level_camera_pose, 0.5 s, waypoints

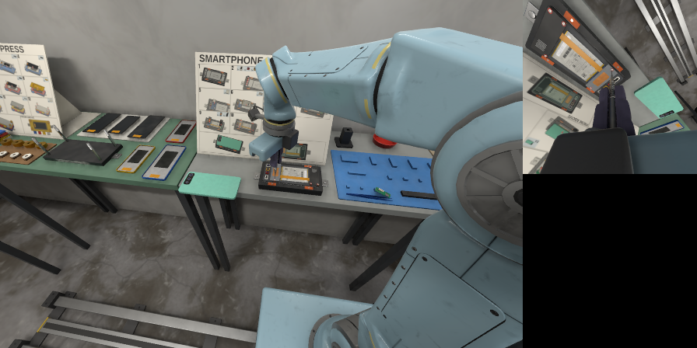R 39 327 366, 1 100 -1, -64 0 -77, 7. Base. Head 8 46. Camera 427, 0 72 70, 100 0 0
R510582342501600499436500423007 B500500500 E500500

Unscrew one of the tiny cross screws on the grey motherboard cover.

R509583342501600500471500404000 B500499500
